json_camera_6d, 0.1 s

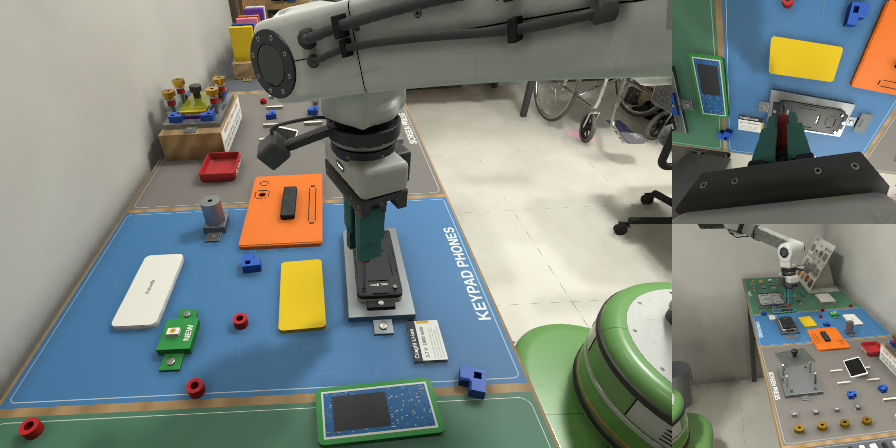R 32 22 470, 4 80 60, -38 -55 74, 15. Base. Camera 1208, -4 -79 -61
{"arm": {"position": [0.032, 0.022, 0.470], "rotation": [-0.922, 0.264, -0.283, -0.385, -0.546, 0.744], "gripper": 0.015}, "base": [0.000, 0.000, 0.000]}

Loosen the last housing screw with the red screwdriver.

{"arm": {"position": [0.032, 0.023, 0.471], "rotation": [-0.599, 0.506, -0.621, -0.800, -0.336, 0.498], "gripper": 0.000}, "base": [0.000, 0.000, 0.000]}
